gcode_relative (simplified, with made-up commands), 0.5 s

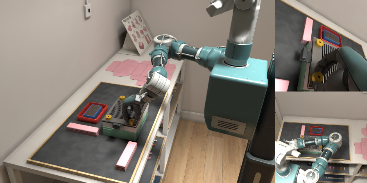R 407 25 111, 0 0 -100, 98 -20 0, 19, tips 15 28 125, 25 62 126, 6 63 125, -10 43 56, -22 42 51. Base. Camera 21 855 743, 35 -81 -48, -91 -41 2

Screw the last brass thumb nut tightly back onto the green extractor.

G91 G1 X0.1 Y0.3 Z0.4 A0.0 B0.0 C0.0 S34.2
M100 (thumb) 1.4 -10.7 0.2
M100 (index) -0.5 12.5 0.2
M100 (middle) -0.3 11.1 0.2
M100 (ring) 0.1 -1.2 4.4
M100 (little) -0.4 -2.0 1.9
